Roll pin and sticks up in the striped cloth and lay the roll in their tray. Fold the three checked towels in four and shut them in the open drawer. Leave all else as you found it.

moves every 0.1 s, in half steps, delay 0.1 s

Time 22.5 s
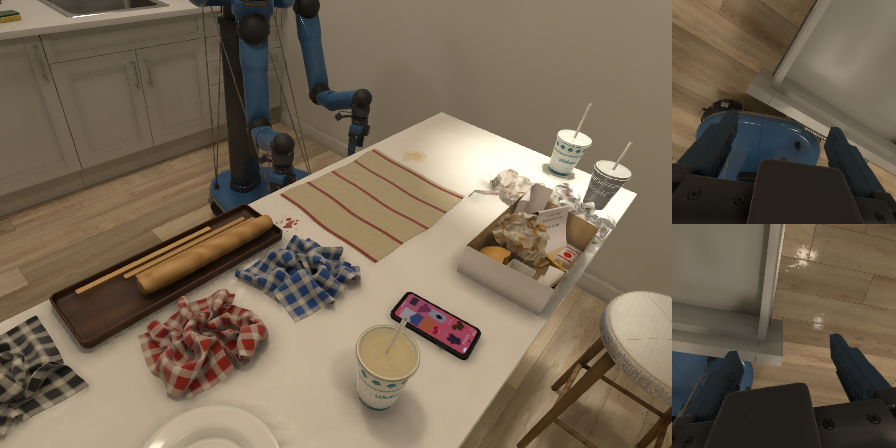C538 R469736572500600500462500407094e440701643 L538726658500600500462500407094e497693721

hold
R500498500 L500498500
R500492500e500494500 L500492500e500494500
R500486500e500486500 L500486500e500486500
R500478500e500478500 L500480500e500478500
R500472500e500472500 L500474500e500472500
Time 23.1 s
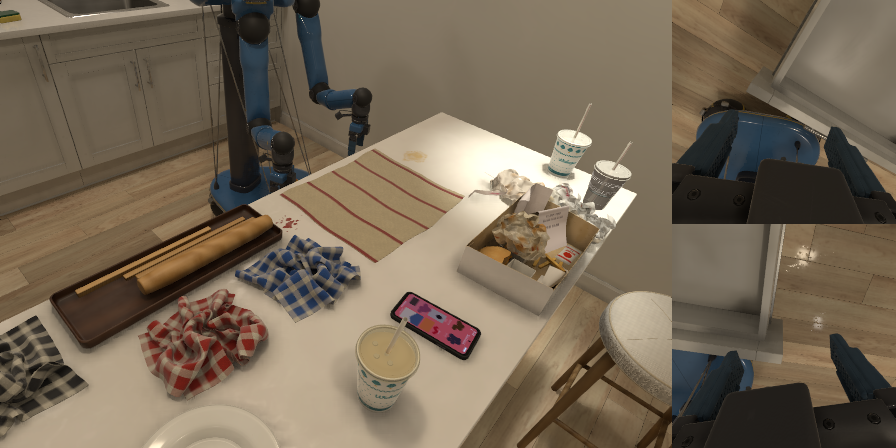C538 R470734572500600500462500407094e440698643 L538724658500600500462500407094e497690721

R500466500e500466500 L500466500e500466500
R500462500e500462500 L500460500e500462500
R500456500e500460500 L500454500e500460500
R500450500e502460498 L500450502e502458498
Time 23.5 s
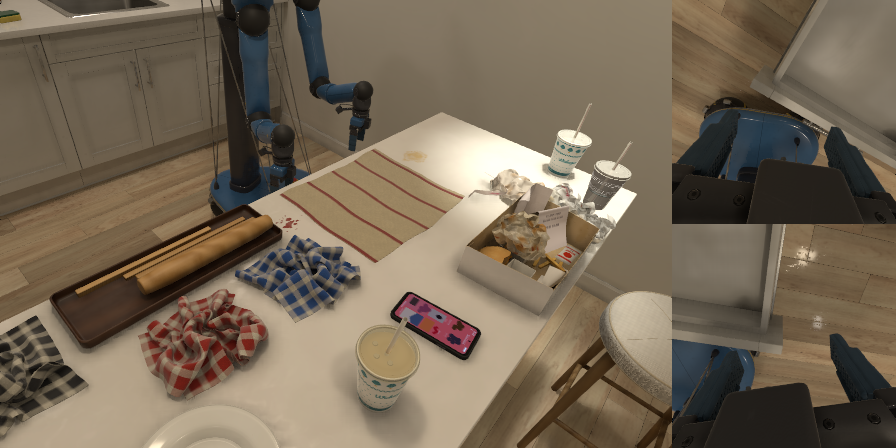C538 R470728572500600500462500407094e440693643 L538718658500600500462500407094e497684721

R500452500e500460498 L500452502e500460498
R500456500e500460500 L500456500e500460500
R500460500e500460500 L498460500e500460500
R500460500e500460500 L498462500e500460500
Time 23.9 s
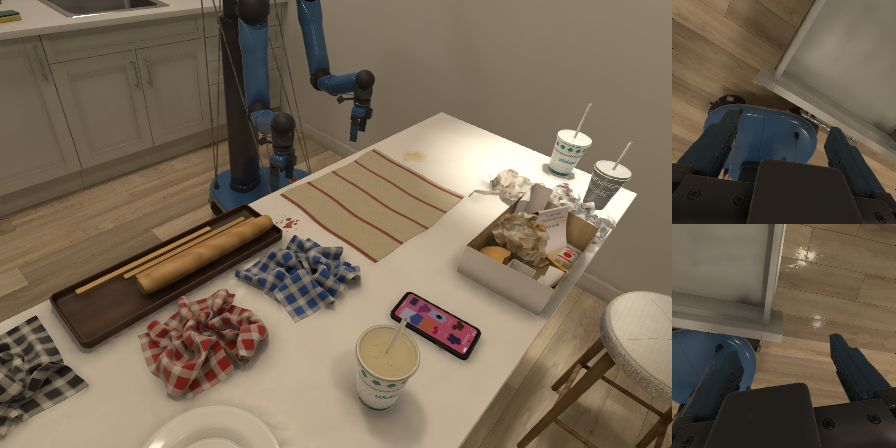C538 R470716572500600500462500407094e440681642 L539706658500600500462500407094e497673721

R500460502e500460500 L500460500e500460500
R500458500e500460500 L500458500e500460500
R500458500e500460500 L500458500e500460500
R500460500e500460500 L500460500e500460500
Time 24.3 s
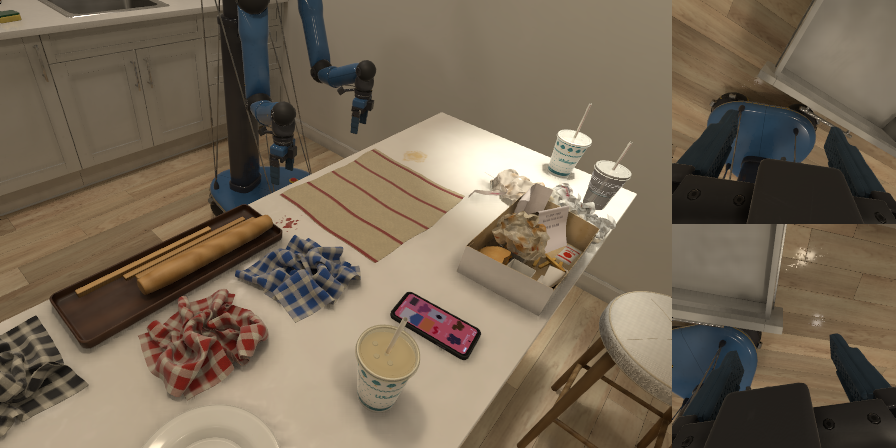C538 R470707572500600500462500407094e440672642 L538697658500600500462500407094e497664721

R500462500e500460502 L500462500e500460500
R500460500e500460500 L500460500e500460500
R498460500e500460500 L500460502e500460500
R498460500e500460502 L500460502e500460500
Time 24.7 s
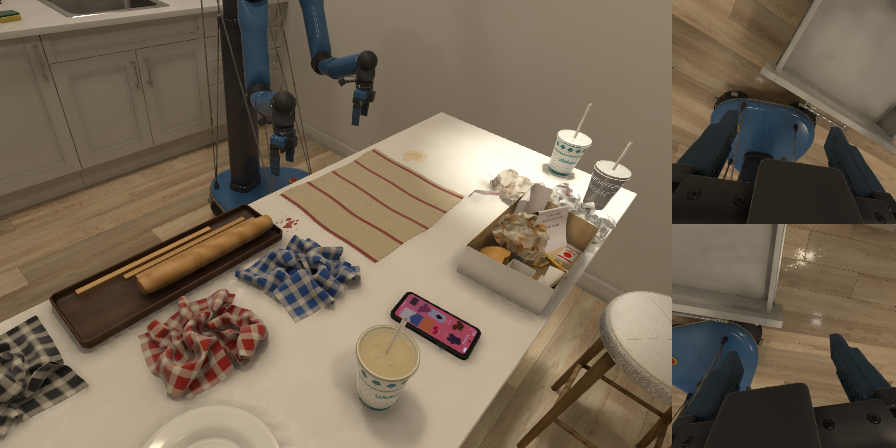C538 R470698572500600500462500407094e440663642 L538688658500600500462500407094e497655721

R500458502e500460500 L500458500e500460500
R500458502e500460500 L500458500e500460500
R500460500e500460500 L500460500e500460500
R500462500e500460500 L498462500e500460500
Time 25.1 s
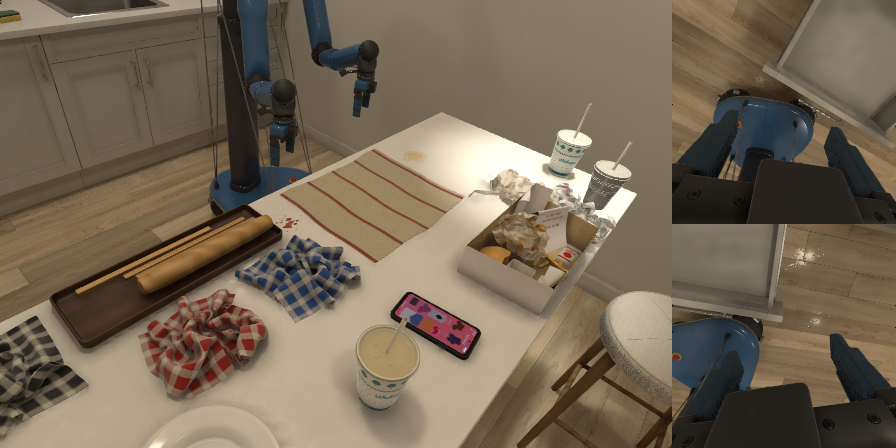C538 R469689572500600500462500407094e440654642 L539679658500600500462500407094e497646721

R500462500e500460500 L498462500e500460500
R500458500e500460500 L500458500e500460500
R500458500e500460500 L500458500e500460500
R500460500e500460500 L500460500e500460500
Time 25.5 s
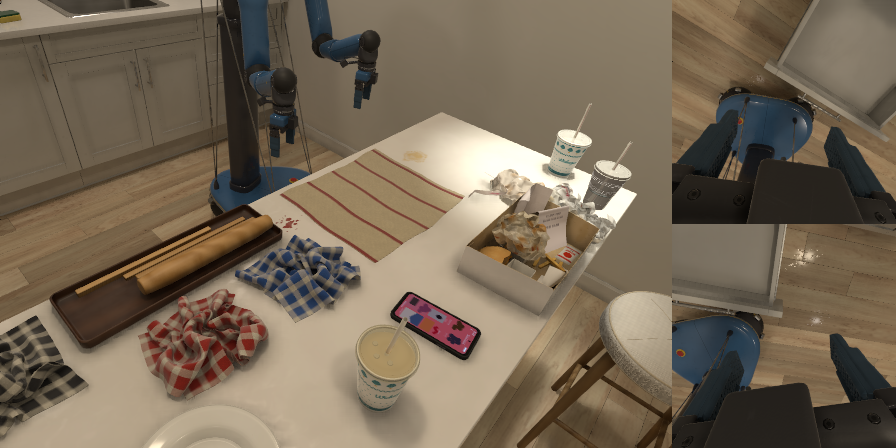C538 R470680572500600500462500407094e440645642 L538670658500600500462500407094e497637721

R500458500e500460500 L500458500e500460500
R500460500e500458500 L500460500e500460500
R500460500e500460500 L500460500e500460500
R500458500e500460500 L500458502e500460500
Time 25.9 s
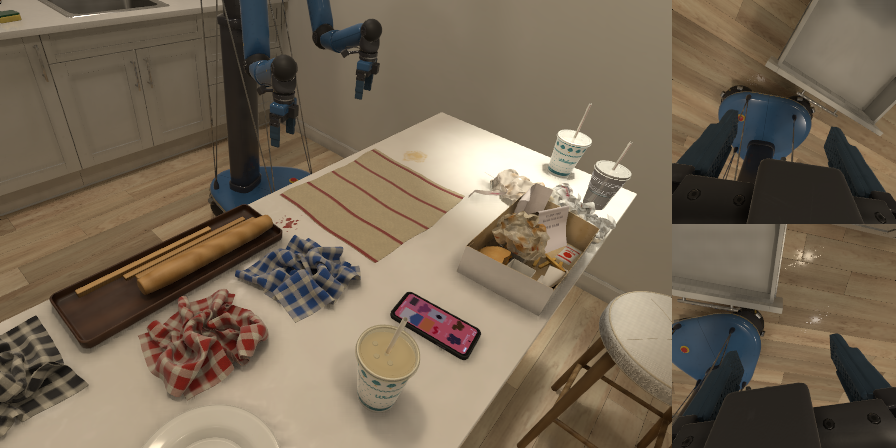C538 R470671572500600500462500407094e440636642 L538661658500600500462500407094e497628721

R500458500e500458500 L500456500e500458500
R500460500e500458500 L500460500e500458500
R500458502e500460500 L500458500e500460500
R500458500e500460500 L500460502e500460500
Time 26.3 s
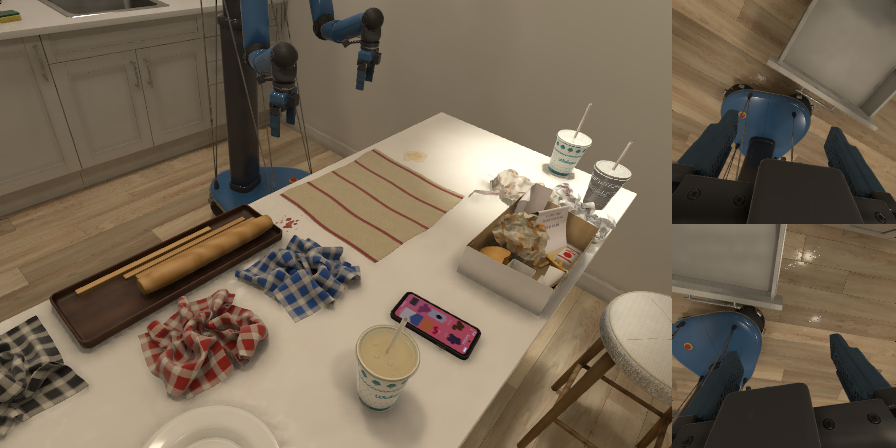C538 R470662572500600500462500407094e440627642 L538652658500600500462500407094e497619721

R498460500e500460500 L500460500e500460500
R498460500e500460500 L500460500e500460500
R500458500e500460500 L500458500e500460500
R500460500e500460500 L498460500e500460500
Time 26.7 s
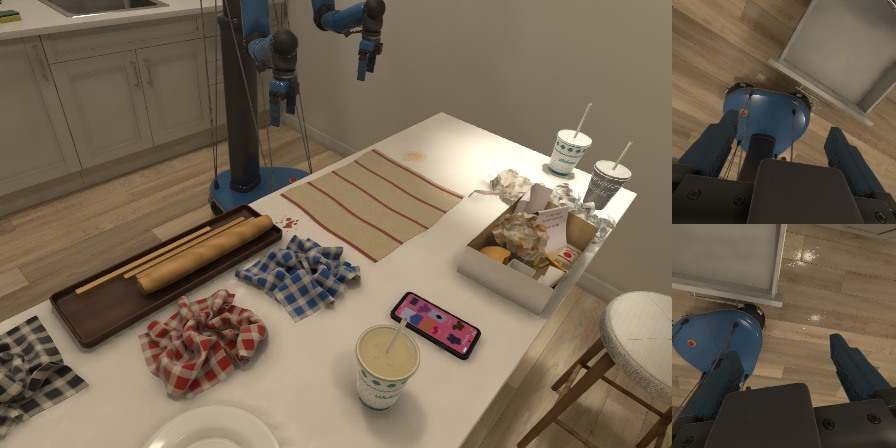C538 R469653572500600500462500407094e440618642 L539643658500600500462500407094e497610721

R500462500e500460500 L498460500e500460500
R500464502e500460502 L500464500e500460502
R500468502e498460502 L500468500e498460502
R500474500e498466502 L500474502e498466504
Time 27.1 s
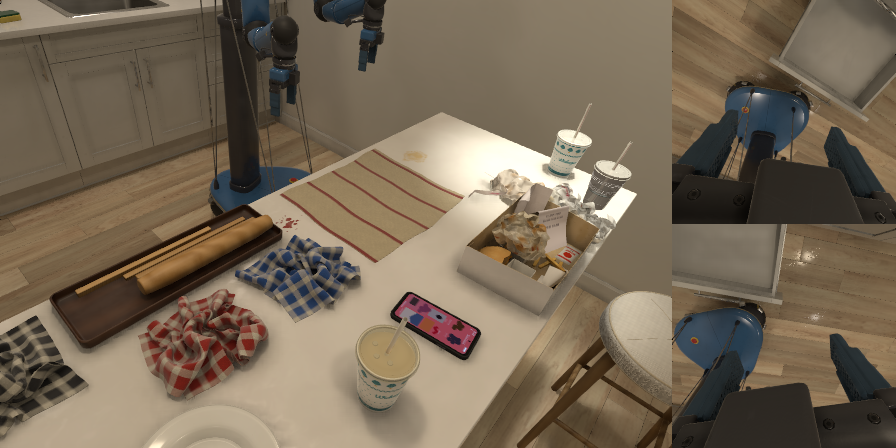C538 R470645572500600500462500407094e440609643 L538635658500600500462500407094e497601721

R500480500e500476500 L500482502e498478502
R500488500e500488500 L500488500e500488500
R500494500
hold
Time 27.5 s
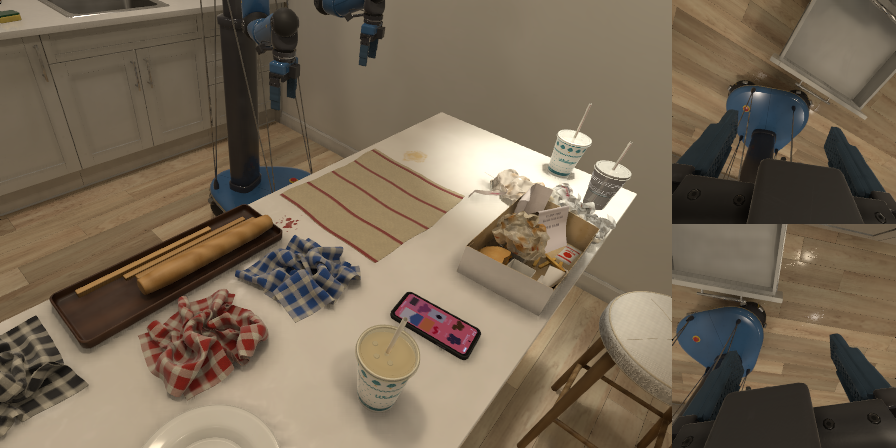C538 R470642572500600500462500407094e440606643 L538632658500600500462500407094e497598721

hold
R505484488498504496500 L510486493498504496500
R514468471494510492500 L519470487494510492500
R524452455489516489500 L529454478491516488500
